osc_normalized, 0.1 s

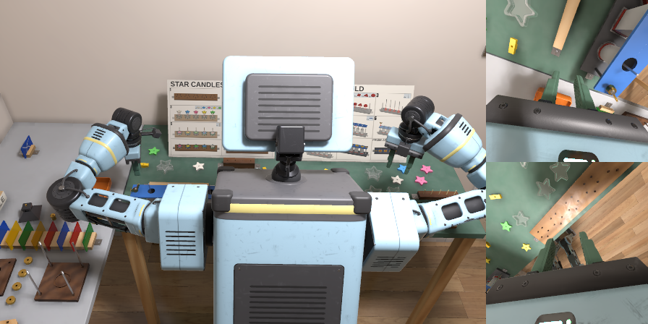R 350 -375 251, 0 0 -100, -51 -86 1, 44. L 451 468 126, 0 0 -100, -99 -16 0, 27. Base. Camera -614 109 1164, 73 0 -68, 1 -100 1

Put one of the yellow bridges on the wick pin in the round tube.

[0.000, 0.000, 0.000, 0.000, 0.000, 0.000, 0.20, 0.130, 0.012, -0.066, -0.006, 0.000, -0.060, 0.51, 0.000, 0.000, 0.000]
